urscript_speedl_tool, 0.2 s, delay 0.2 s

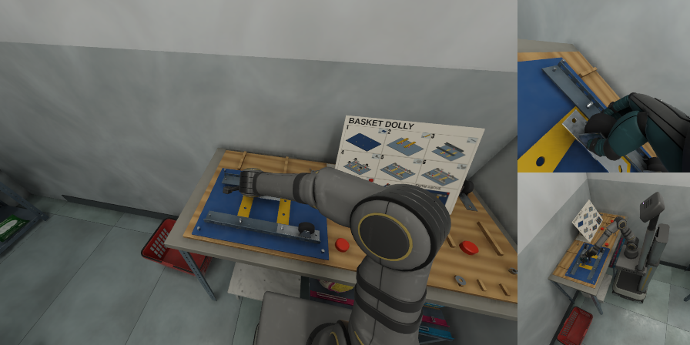R -10 542 456, 1 99 10, 15 -11 98, 23, tips 13 21 104, 20 56 106, 5 56 105. Base. Head 11 45. Camera 1495, 0 71 71, 100 0 0

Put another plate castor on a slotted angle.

speedl(in_tool([0.183, 0.130, -0.025, 0.06, 0.02, 0.06]), a=5)
rq_move(230)
set_thumb([0.000, 0.000, 0.000])
set_index([0.000, 0.000, 0.000])
set_middle([0.000, 0.000, 0.000])
set_base([0.000, 0.000, 0.00])
set_head([0.00, 0.00])
